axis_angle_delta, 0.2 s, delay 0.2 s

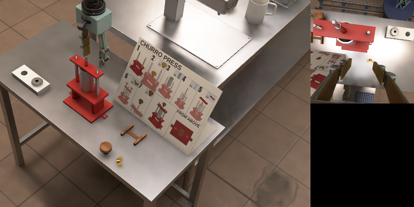R 773 -489 177, -1 0 -100, 3 100 0, 84. Camera -234 -1518 1514, 55 38 -75, 64 -77 8

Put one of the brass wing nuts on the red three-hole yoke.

position: 1.9 4.6 -8.0; rotation: -0.22 -0.97 0.08 0.7; gripper: 6.0
